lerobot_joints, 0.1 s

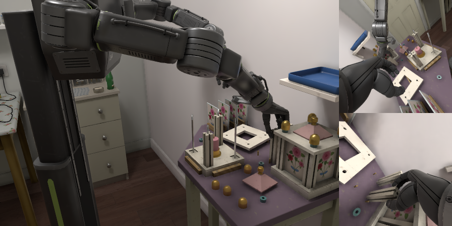R joints 78 6 -116 64 45 -38 51, 621 18 109, 16 -21 -96, 81 59 0, 36, tips 12 15 104, 20 64 105, 5 63 105, -8 33 56, -18 33 50. L joints 91 68 -112 109 106 -38 -37, 468 230 219, 0 0 -100, -42 91 0, 33, tips 13 -16 104, 20 -62 105, 5 -61 105, -9 -34 56, -18 -33 50. Torso joints 847. Base. Camera 352 -877 555, -8 92 -37, 100 6 -6
{"right_j1.pos": 77.7, "right_j2.pos": 6.4, "right_j3.pos": -115.9, "right_j4.pos": 64.0, "right_j5.pos": 44.7, "right_j6.pos": -38.5, "right_j7.pos": 50.6, "right_grip.pos": 45, "right_thumb_x.pos": 12.4, "right_thumb_y.pos": 15.1, "right_thumb_z.pos": 104.2, "right_index_x.pos": 19.7, "right_index_y.pos": 63.9, "right_index_z.pos": 105.4, "right_middle_x.pos": 5.5, "right_middle_y.pos": 63.5, "right_middle_z.pos": 105.1, "right_ring_x.pos": -8.5, "right_ring_y.pos": 33.4, "right_ring_z.pos": 55.6, "right_little_x.pos": -18.3, "right_little_y.pos": 32.5, "right_little_z.pos": 50.3, "left_j1.pos": 91.2, "left_j2.pos": 67.6, "left_j3.pos": -111.7, "left_j4.pos": 108.6, "left_j5.pos": 106.1, "left_j6.pos": -37.7, "left_j7.pos": -37.0, "left_grip.pos": 41, "left_thumb_x.pos": 12.9, "left_thumb_y.pos": -16.3, "left_thumb_z.pos": 104.4, "left_index_x.pos": 19.5, "left_index_y.pos": -61.7, "left_index_z.pos": 105.5, "left_middle_x.pos": 5.0, "left_middle_y.pos": -61.5, "left_middle_z.pos": 105.0, "left_ring_x.pos": -8.7, "left_ring_y.pos": -34.2, "left_ring_z.pos": 55.5, "left_little_x.pos": -18.2, "left_little_y.pos": -32.9, "left_little_z.pos": 49.9, "t1.pos": 846.6, "forward.pos": 0.0, "left.pos": 0.0, "turn_left.pos": 0.0}

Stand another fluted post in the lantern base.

{"right_j1.pos": 77.5, "right_j2.pos": 6.4, "right_j3.pos": -115.9, "right_j4.pos": 63.9, "right_j5.pos": 44.3, "right_j6.pos": -38.4, "right_j7.pos": 50.8, "right_grip.pos": 43, "right_thumb_x.pos": 12.4, "right_thumb_y.pos": 16.7, "right_thumb_z.pos": 104.2, "right_index_x.pos": 19.7, "right_index_y.pos": 62.4, "right_index_z.pos": 105.4, "right_middle_x.pos": 5.5, "right_middle_y.pos": 62.0, "right_middle_z.pos": 105.1, "right_ring_x.pos": -8.5, "right_ring_y.pos": 33.4, "right_ring_z.pos": 55.7, "right_little_x.pos": -18.1, "right_little_y.pos": 32.5, "right_little_z.pos": 50.3, "left_j1.pos": 91.2, "left_j2.pos": 67.6, "left_j3.pos": -111.7, "left_j4.pos": 108.6, "left_j5.pos": 106.1, "left_j6.pos": -37.7, "left_j7.pos": -37.0, "left_grip.pos": 40, "left_thumb_x.pos": 12.2, "left_thumb_y.pos": -16.1, "left_thumb_z.pos": 104.4, "left_index_x.pos": 19.5, "left_index_y.pos": -61.7, "left_index_z.pos": 105.5, "left_middle_x.pos": 5.0, "left_middle_y.pos": -61.5, "left_middle_z.pos": 105.0, "left_ring_x.pos": -8.7, "left_ring_y.pos": -34.2, "left_ring_z.pos": 55.7, "left_little_x.pos": -17.9, "left_little_y.pos": -32.9, "left_little_z.pos": 49.3, "t1.pos": 846.6, "forward.pos": 0.1, "left.pos": 0.1, "turn_left.pos": 0.0}
